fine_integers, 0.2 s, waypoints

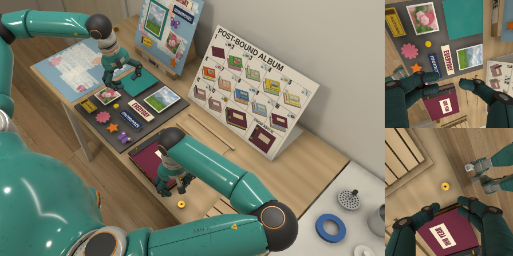R 361 -138 85, 1 1 -100, -89 46 0, 33, tips 0 -26 145, 12 24 146, -12 24 146. L 505 223 171, 16 -11 -98, 93 -32 19, 32, tips 0 26 130, 12 -24 130, -12 -24 130. Base. Camera 46 -483 963, 46 41 -79, 67 -74 1
36104,-13799,8464,-16213,26771,81,3286,0,-2578,14509,1151,2414,14631,-1151,2421,14643,50521,22277,17082,24076,17105,1026,3229,0,2563,12968,1152,-2371,13028,-1152,-2381,13019,0,0,0

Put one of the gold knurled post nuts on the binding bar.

35209,-16295,6458,-20830,23390,2,3279,0,-2589,14507,1152,2380,14622,-1152,2431,14637,50541,22301,17058,24083,17114,1028,3278,0,2628,12961,1152,-2421,13008,-1152,-2474,13047,0,-46,-1
